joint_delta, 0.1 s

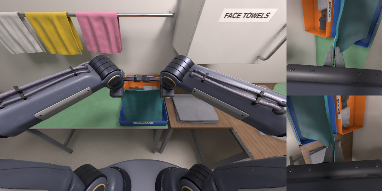R joints -28 1 15 102 -42 66 -39, 419 -96 300, 59 -1 -81, 81 0 59, 3. L joints -24 0 17 103 -41 65 -42, 421 107 299, 58 0 -81, -81 0 -58, 3. Torso joints 387. Base. Head 0 45. Camera 52 0 623, 71 0 -71, 0 -100 0

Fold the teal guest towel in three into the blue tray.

R513526489499497474495498 L512526489499496475496501 B500500500
